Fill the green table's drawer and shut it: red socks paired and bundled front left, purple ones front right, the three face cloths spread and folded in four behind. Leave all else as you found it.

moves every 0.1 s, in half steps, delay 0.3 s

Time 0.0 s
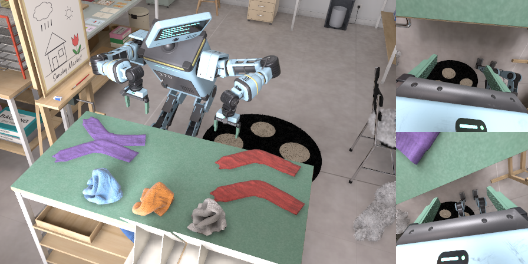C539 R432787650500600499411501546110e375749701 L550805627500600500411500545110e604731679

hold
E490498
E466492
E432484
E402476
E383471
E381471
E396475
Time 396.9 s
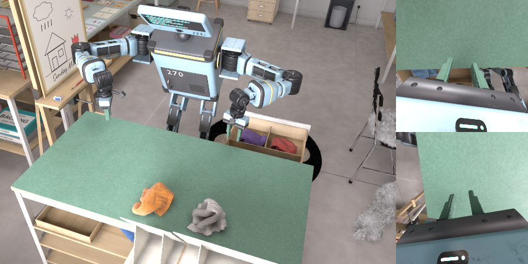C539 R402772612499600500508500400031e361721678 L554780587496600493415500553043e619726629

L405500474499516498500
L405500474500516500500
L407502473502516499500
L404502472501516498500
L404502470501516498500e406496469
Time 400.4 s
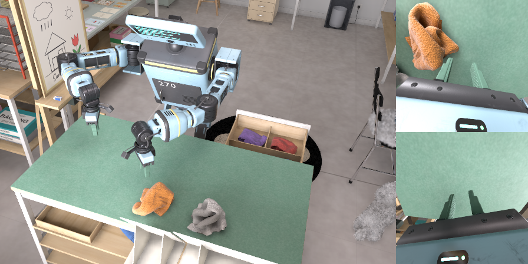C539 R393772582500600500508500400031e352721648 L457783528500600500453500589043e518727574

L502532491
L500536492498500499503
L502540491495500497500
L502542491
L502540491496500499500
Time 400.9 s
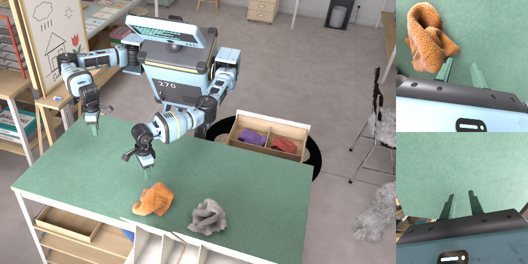C539 R393772582500600500508500400031e352721648 L457787527501600499453501588043e518729574

L502538491495500497500
L502532491
L500524494498502499500
L499512498
L500502500
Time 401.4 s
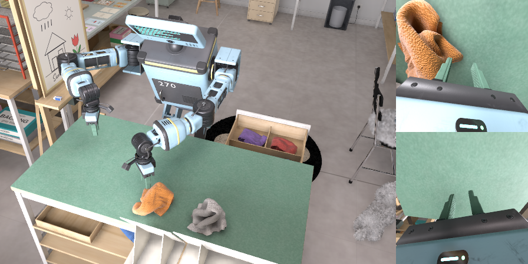C539 R393772582500600500508500400031e352721648 L458798525503600495454506588046e515735576

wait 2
L500500500
hold
L500504500
L500506500
L500506500
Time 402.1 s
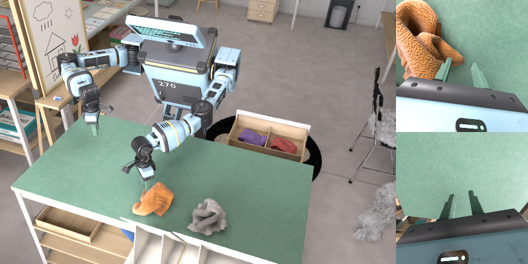C539 R393772582500600500508500400031e352721648 L458802524503600494454507589046e514737576

L500506500
L500508500
L500508500
L500506500
L500504500500500500491
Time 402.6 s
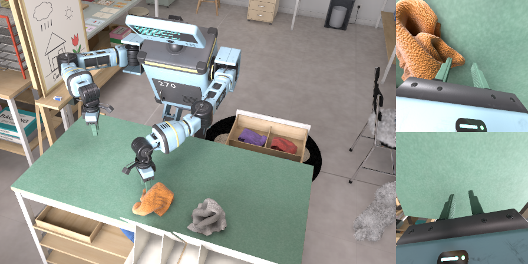C539 R393772582500600500508500400031e352721648 L458803524503600494454507589046e514737577

L501504498
L501502496500500500482
L501500496
L503500495501500502491
L502500493
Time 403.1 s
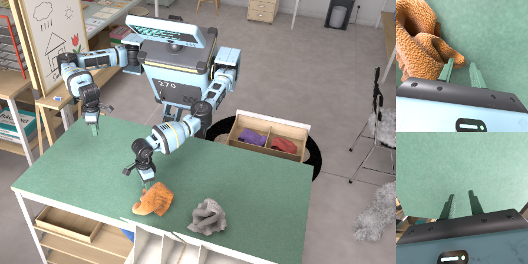C539 R393772582500600500508500400031e352721648 L458804524504600494454507589031e514738577

L502502493500500500491
L503504495
L503506495500500500495
L505506494500498500495
L505506494
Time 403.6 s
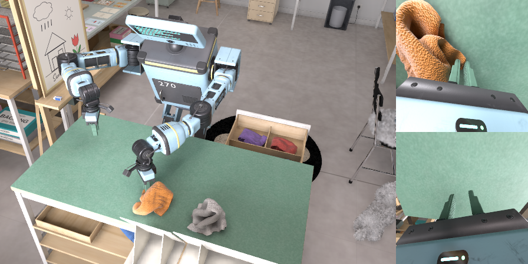C539 R393772582500600500508500400031e352721648 L459804522503600494454507589010e513738577

hold
hold
L501506498500500500490
hold
hold
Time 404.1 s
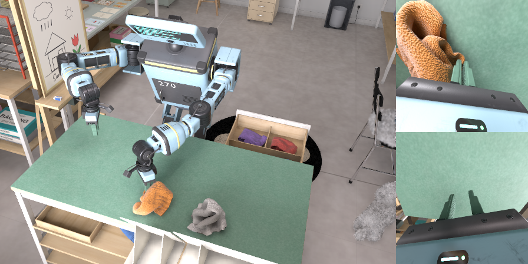C539 R393772582500600500508500400031e352721648 L459804522503600494454507588005e512738578

L504490501502502499500
L506470505502504499500
L505446509504506501500
L504430513505508503500
L506422515505508503500
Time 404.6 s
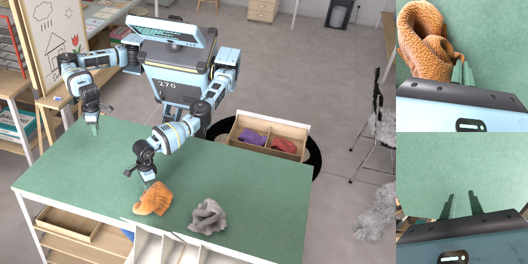C539 R393772582500600500508500400031e352721648 L459803522503600494455506589004e513738577

L506424515507508502500
L505426517506510500500
L503426518504512499500e513458496
L500426521502514499500e514456498
L498428523500514500500
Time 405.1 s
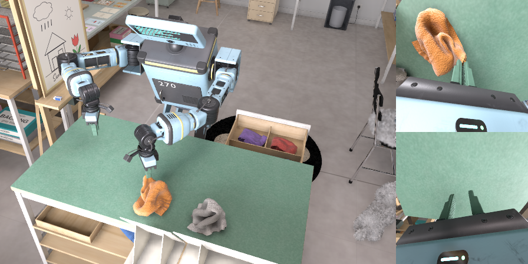C539 R393772582500600500508500400031e352721648 L461783525500600499461501592004e520730574

L495428524500514500500
L493428527500516500500
L489428528500516500500
L491430528502514499500
L491430528502514499500
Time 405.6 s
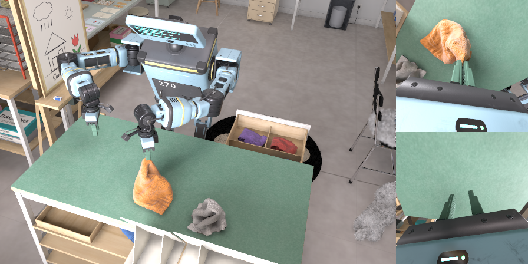C539 R393772582500600500508500400031e352721648 L460763531500600500473500596004e523719573

L493428525500516500500
L495426524500518500500e493456512
L496428522500518500500e492450515
L496428522500518500500e489446518
L498430521499518498500e488444522
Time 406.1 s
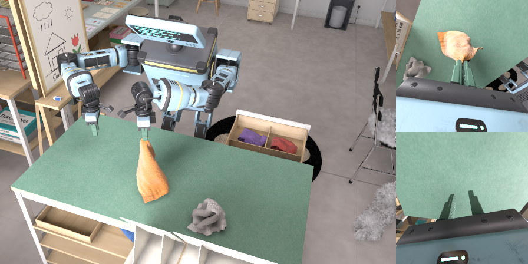C539 R393772582500600500508500400031e352721648 L457743539500600500488500599004e522709575

L498442515499516498500e490450524
L499460511502510499500
L499480504
L500494500500502500500
L500500500
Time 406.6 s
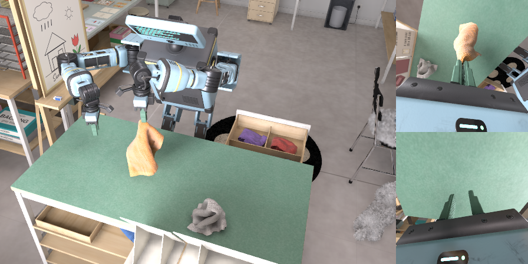C539 R393772582500600500508500400031e352721648 L457725544501600500503500600004e519695580

hold
hold
hold
hold
hold
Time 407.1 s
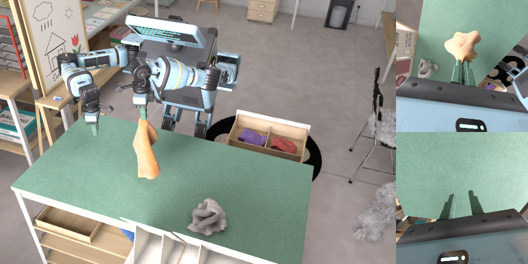C539 R393772582500600500508500400031e352721648 L457723544501600500505500600004e518693581

hold
hold
hold
hold
hold
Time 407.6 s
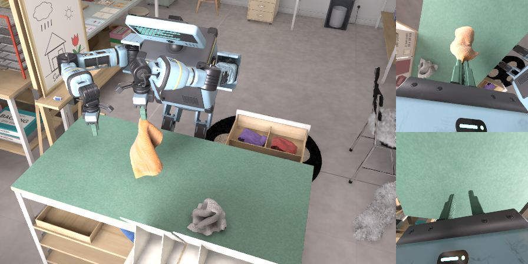C539 R393772582500600500508500400031e352721648 L457723544501600500504500600004e518693581

hold
hold
hold
hold
hold
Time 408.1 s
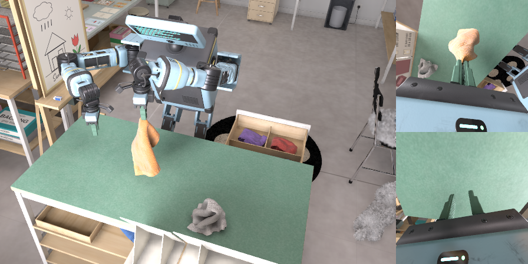C539 R393772582500600500508500400031e352721648 L457723544501600500504500600004e518694581

hold
hold
hold
hold
hold
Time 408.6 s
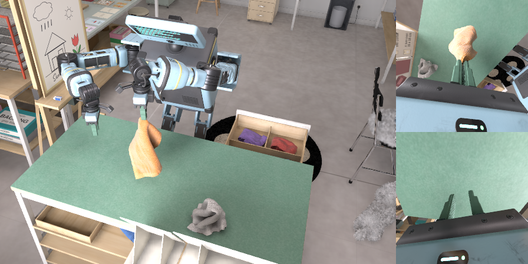C539 R393772582500600500508500400031e352721648 L457723544501600500504500600004e518694581

hold
hold
hold
hold
hold
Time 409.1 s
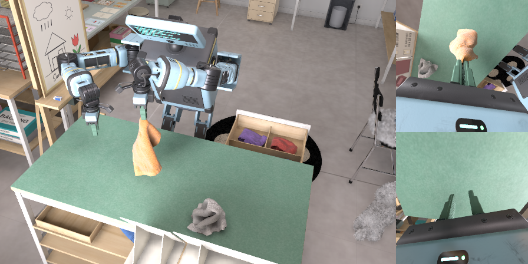C539 R393772582500600500508500400031e352721648 L457723544501600500504500600004e518693581

hold
hold
hold
hold
hold
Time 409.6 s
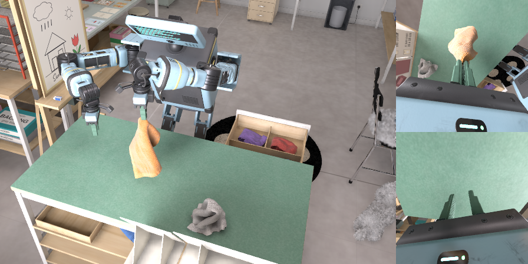C539 R393772582500600500508500400031e352721648 L457723544501600500504500600004e518693581

hold
hold
hold
hold
hold
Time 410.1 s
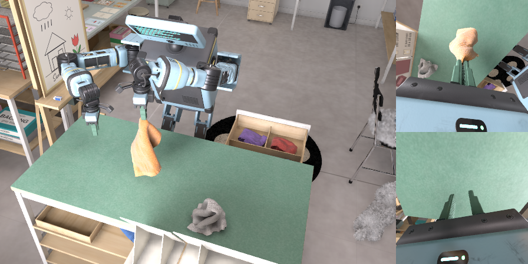C539 R393772582500600500508500400031e352721648 L457723544501600500504500600004e518694581

hold
hold
hold
hold
hold
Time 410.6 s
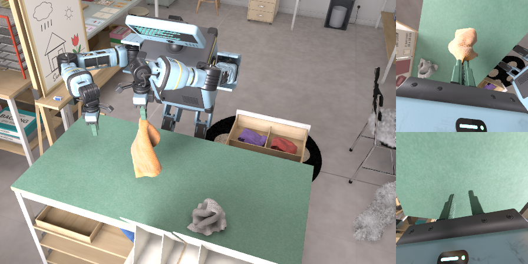C539 R393772582500600500508500400031e352721648 L457723544501600500504500600004e518694581

hold
hold
hold
hold
hold
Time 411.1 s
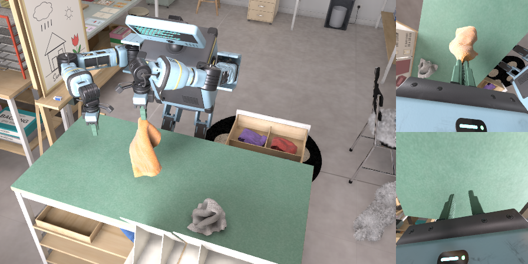C539 R393772582500600500508500400031e352721648 L457723544501600500504500600004e518694581

hold
hold
hold
hold
hold
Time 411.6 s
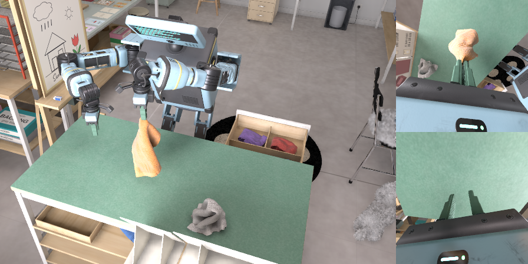C539 R393772582500600500508500400031e352721648 L457723544501600500504500600004e518693581

hold
hold
hold
hold
hold
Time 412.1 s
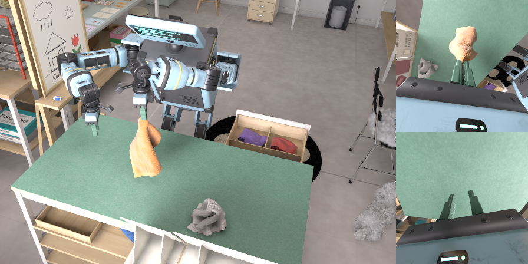C539 R393772582500600500508500400031e352721648 L457723544501600500504500600004e518694581

hold
hold
hold
hold
hold
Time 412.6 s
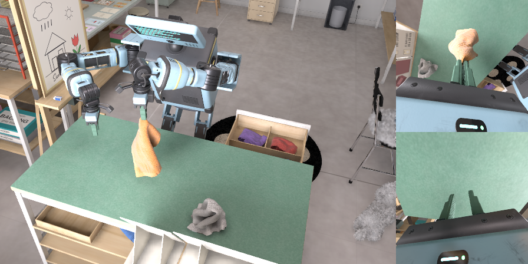C539 R393772582500600500508500400031e352721648 L457723544501600500504500600004e518693581

hold
hold
hold
hold
hold
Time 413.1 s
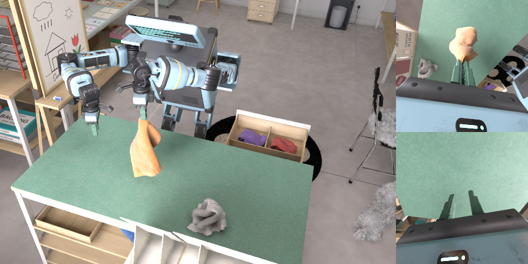C539 R393772582500600500508500400031e352721648 L457723544501600500504500600004e518694581

hold
hold
hold
hold
hold
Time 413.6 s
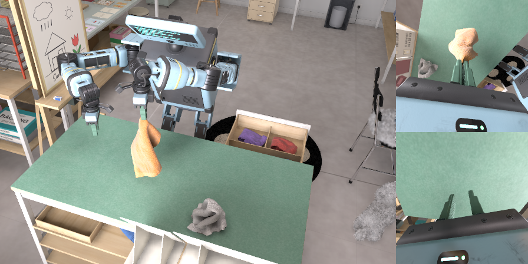C539 R393772582500600500508500400031e352721648 L457723544501600500504500600004e518693581

hold
hold
hold
hold
hold
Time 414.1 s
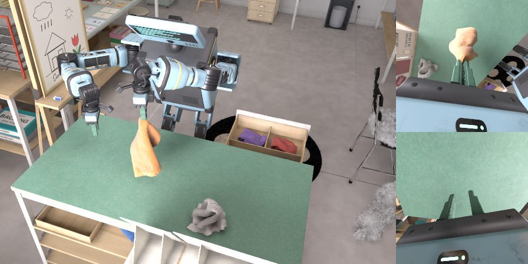C539 R393772582500600500508500400031e352721648 L457723544501600500504500600004e518694581

R505498496498502494500 L500500500500494500500
R508498493497504488503 L500500500500488500500
R514496492495508483500 L500500500500480500500
R519494488493510477500 L498500501500474500500
R521492488493510475500 L498500501500472500500
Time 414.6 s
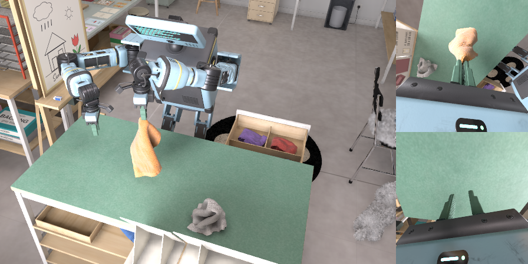C539 R394772582501600500507499400031e352721648 L457723544501600500502500600004e518694581

R521492488493510475500 L500500500500470500500
R521494486491510476500 L500500500498470501500
R521492486491510476500 L500498500498470501500
R519492488492510473503 L500498500500470500500
R519490486492512473500 L500500500500470500500e503494503
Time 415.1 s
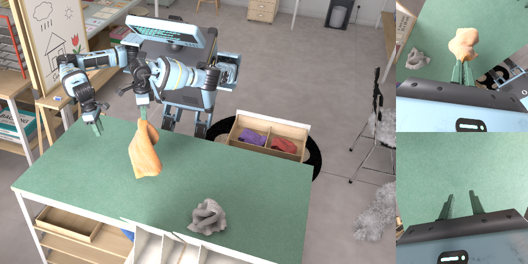C539 R399770578524597492497492400034e350724651 L456723544501600500476500597004e518694581

R519492486493510475500 L500500500500470500500
R519490486493510475500 L502498499500470500500
R519492486493510475500 L500500500501472502500
R519490486493510475500 L500500500500472500500
R519490486493510475500 L500500500500470500500
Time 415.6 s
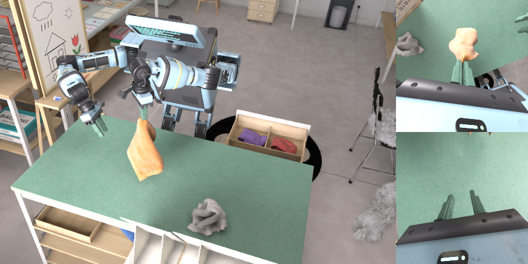C539 R405768575545587482485487402037e348728655 L456723544501600500449500586003e518693581

R519490486493512475503 L500500500500470500500
R519490486491512476500 L500500500500470500500
R519490486491510476500 L500500500500470500500
R517490487493510475500 L500500500500472500500
R517490487492510473500 L500500500500472500500e503492503
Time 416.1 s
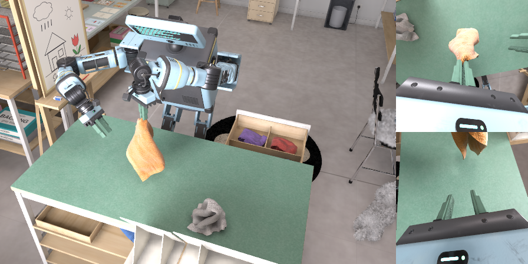C539 R410765571562573470471486405040e347732658 L456723544500600500427500569003e518693581

R517488487492510473500 L500500500498470501500
R517488487493510475500 L500498500498470501500
R517488487493510475500 L500500500500470500500
R517490487493510475503 L500500500500470500500
R514490485491510476500 L500500500500470500500
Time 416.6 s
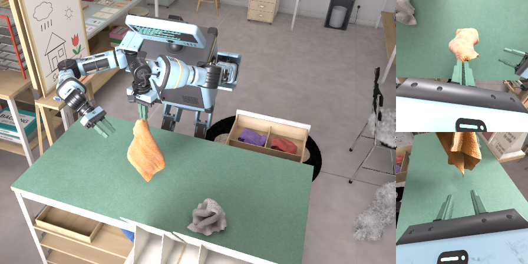C539 R415762567574553459459488410040e346737662 L456723544500600500411500546003e519692582

R517488487491510476500 L502498499500472500500
R517488487493510475500 L500498500500472500500
R515488487493510475500 L500500500500470500500
R515488487493510475500 L500500500500470500500
R513488486493510475500 L500500500500472500500
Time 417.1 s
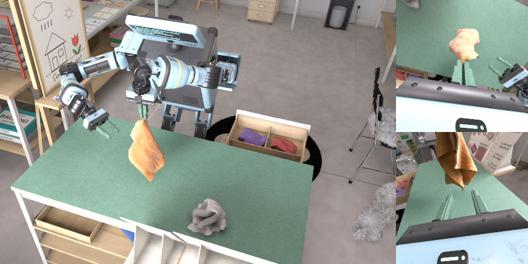C539 R420759563580531448448492415043e347744664 L456723544500600500402500520003e519692582

R511490488494508481500 L500500500500478500500
R508494493496506487500 L500500500500484500500
R503496497496504493500
L500500500498496501500
hold
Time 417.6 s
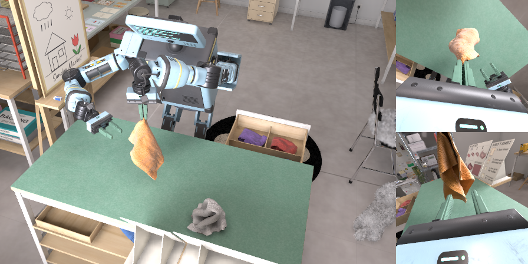C539 R423756560579511440440499420043e349752664 L456723544500600500400500495003e519692582

L500500500500500500500
hold
hold
hold
hold
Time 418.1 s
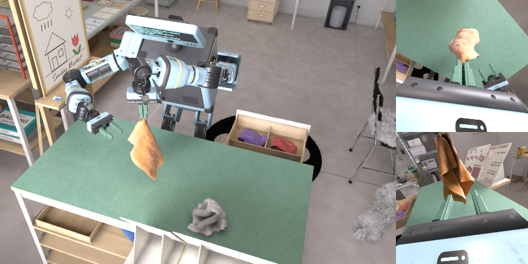C539 R423756560579509439439499421043e350754665 L456723544500600500400500492003e519692582

hold
hold
hold
hold
hold
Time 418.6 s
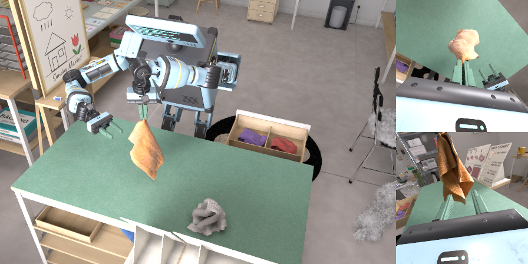C539 R423756560579509439439499421043e350754665 L456723544500600500400500493003e519692582

hold
hold
hold
hold
hold
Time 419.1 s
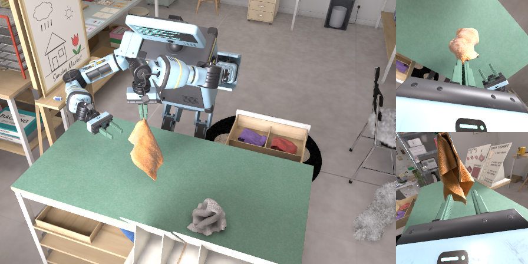C539 R423756560579509439439499421043e350754665 L456723544500600500400500493003e519692582

hold
hold
hold
hold
hold
